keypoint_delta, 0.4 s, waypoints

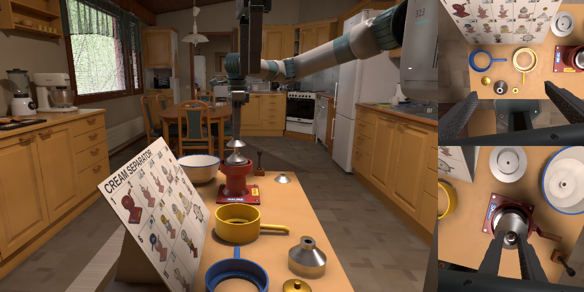R 62 216 1035, 0 100 0, -6 0 100, 27. L 70 -15 682, 0 100 0, -6 0 100, 128. Base. Camera 449, 0 24 97, 100 1 0

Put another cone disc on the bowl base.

R500504499500501510501500491 L500500499 B500500500
